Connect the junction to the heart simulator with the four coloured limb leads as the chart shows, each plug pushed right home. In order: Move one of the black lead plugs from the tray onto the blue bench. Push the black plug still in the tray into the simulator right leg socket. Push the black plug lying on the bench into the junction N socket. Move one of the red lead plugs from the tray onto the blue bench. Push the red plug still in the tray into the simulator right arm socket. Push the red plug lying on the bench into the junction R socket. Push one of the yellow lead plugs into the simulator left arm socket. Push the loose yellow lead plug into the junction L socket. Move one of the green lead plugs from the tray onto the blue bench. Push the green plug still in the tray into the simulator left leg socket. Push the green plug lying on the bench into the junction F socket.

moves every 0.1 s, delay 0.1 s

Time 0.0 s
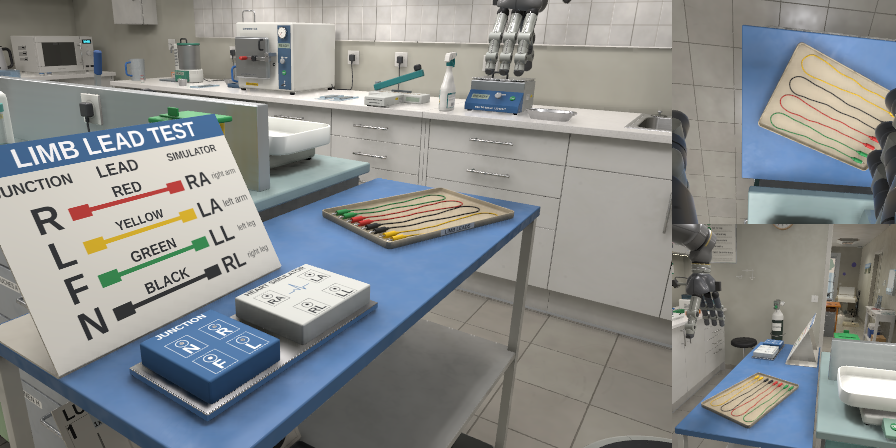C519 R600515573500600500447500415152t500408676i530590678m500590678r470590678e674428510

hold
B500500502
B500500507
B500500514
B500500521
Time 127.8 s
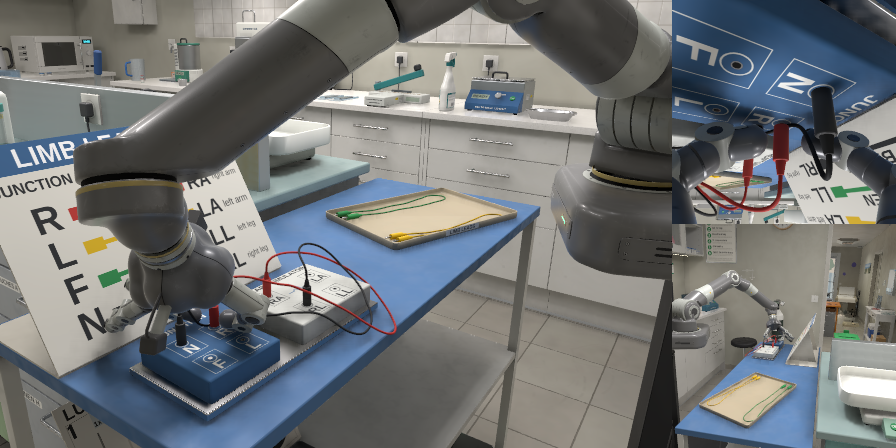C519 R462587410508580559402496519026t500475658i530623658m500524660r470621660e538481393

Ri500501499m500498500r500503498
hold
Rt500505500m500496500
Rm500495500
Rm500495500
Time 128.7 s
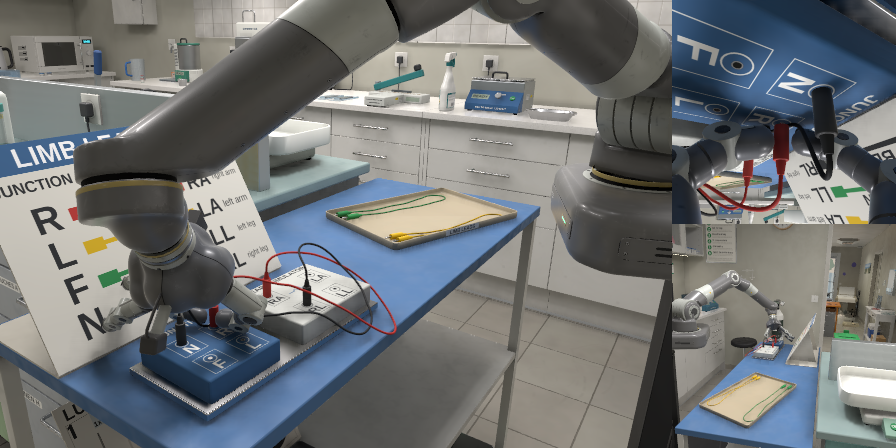C519 R462587410508580559402496519011t500481658i530625657m500515660r470624658e538481393

Rt500504500m500495500
Rt500499500m500498500
Rt500504497i500497503m500492496r500499500
Rt500509494i500494505m500485491r500496503
Rt500514492i500493506m500479486r500493506
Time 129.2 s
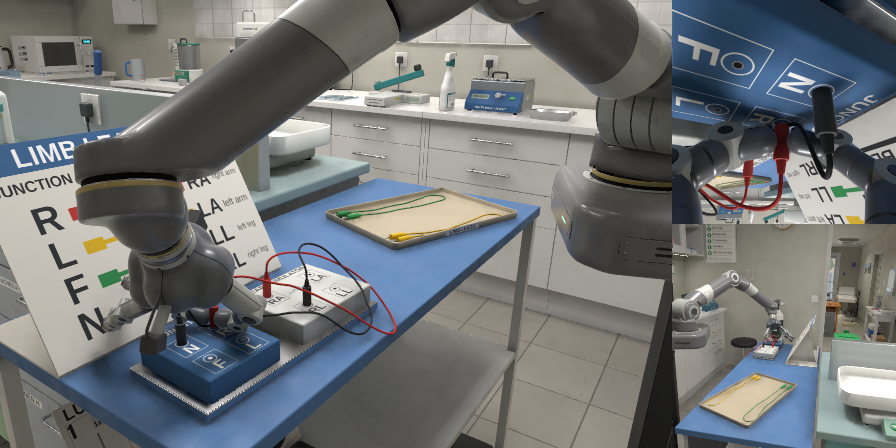C519 R462587410508580559402496519007t500482659i530625657m500512661r470624658e538481393

Ri500492506r500493505
Rt500514492i500492506m500479486r500494504
Rt500511494i500492506m500483490r500494504
Rt500507496i500492505m500488493r500492505
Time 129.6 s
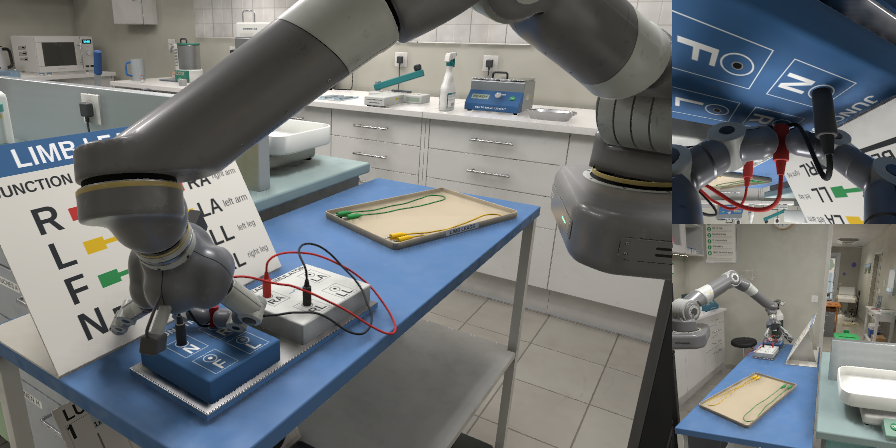C519 R462587410508580559402496519005t500483658i530615665m500511660r470612667e538482393

Ri500492505m500488494r500492505
Ri500492505r500493504
R500498500i500492505r500495503
R500496500i500492504r500496502
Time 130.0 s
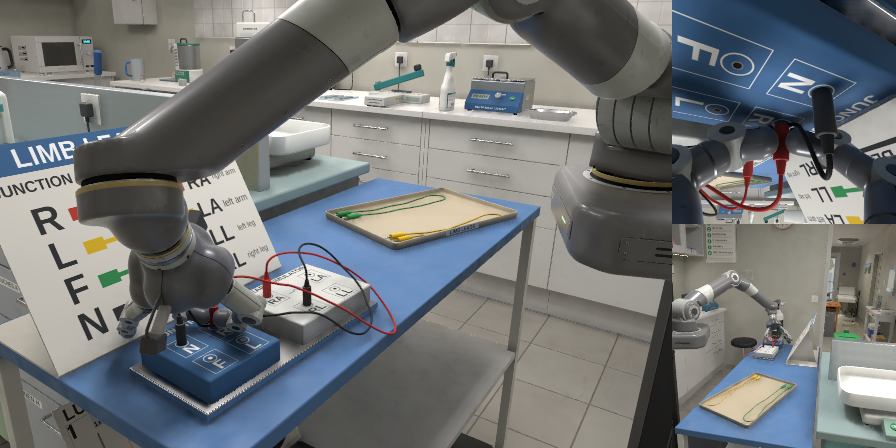C519 R462587410508580559402496519005t500483658i530605671m500511660r470604672e538482393

R500495501t500508496m500487493
R500494500t500510495i500496502m500484491r500498501
R500493500t500512494i500497501m500482489r500498501
R500493500t500513492m500480486r500498501
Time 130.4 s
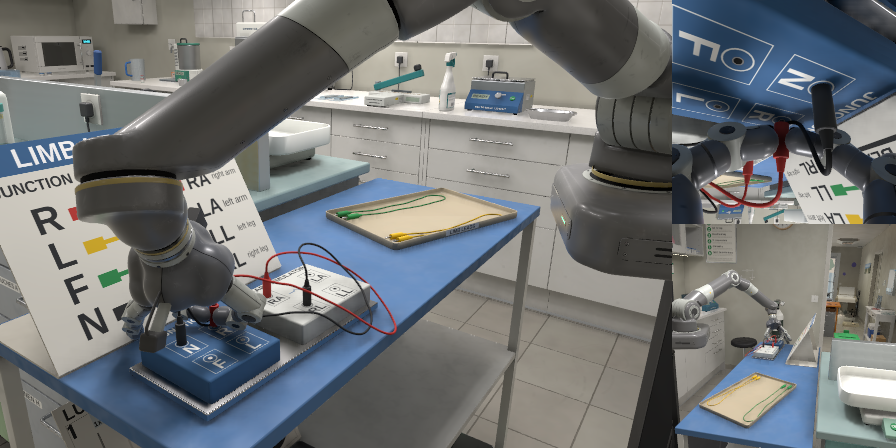C519 R462586410508580559402496519004t500483658i530597675m500511661r470600675e539481393

R501494501t500515491m500477485
Rt500517490m500475483
Rr500499500
Rm500475482
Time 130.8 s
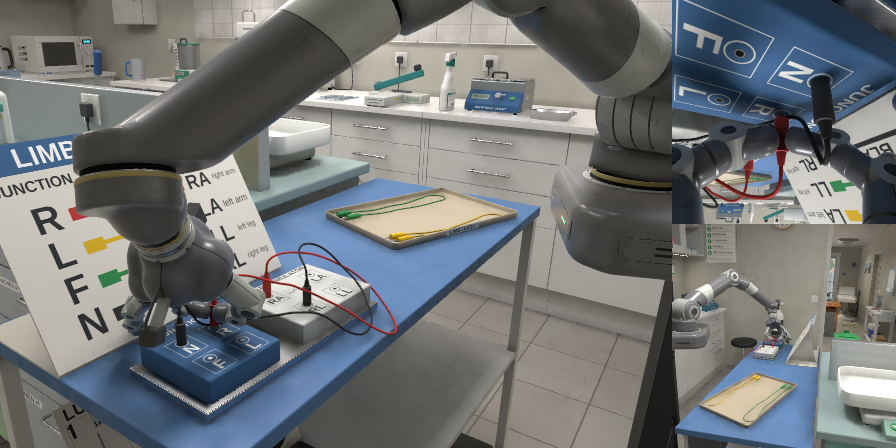C519 R462585410508580559402496519004t500484659i530595676m500511662r470598675e539480393

Rt500516489r500498500
Rr500498501
R500499500
R500496500
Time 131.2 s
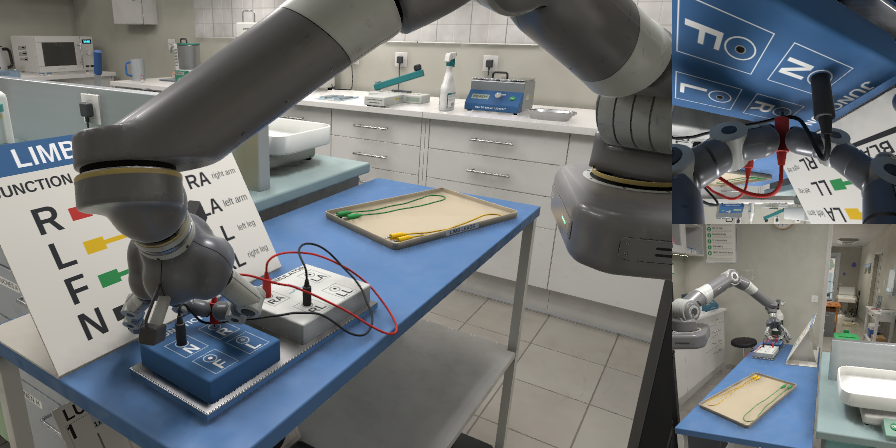C519 R462584410508580559402496519004t500484659i530595676m500511662r470596676e539480393

R500493501
R500489501
R500485500
R500481499t500513491i500498501m500479485r500498500
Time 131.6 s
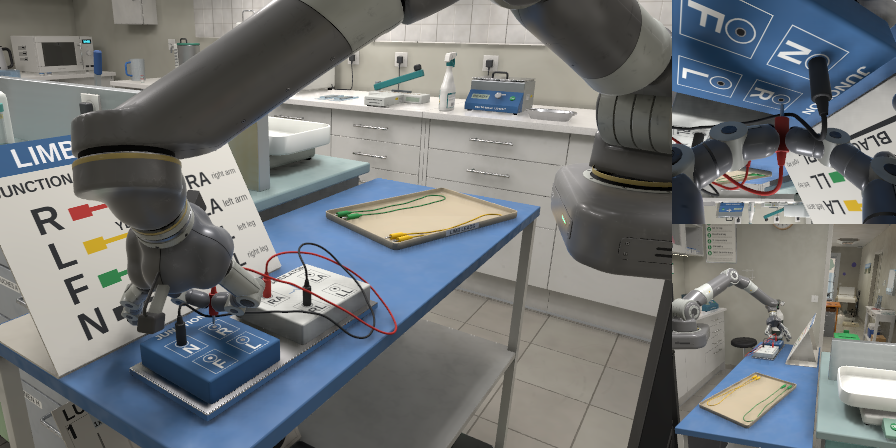C519 R462580410508580559402496519004t500484659i530595676m500511662r470595676e540478394

R500477500t500510494i500496502m500484490r500497501
R501474500t500508495i500497501m500486492
R501476500i500499500r500500501
R500479500i500502499r500501500
